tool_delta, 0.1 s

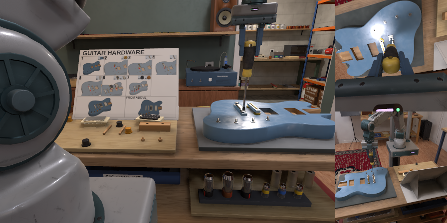R 236 20 603, 1 100 0, -98 1 21, 31. Camera 1134, -1 31 95, 100 2 0

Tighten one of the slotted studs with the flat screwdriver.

R500501496499501491491
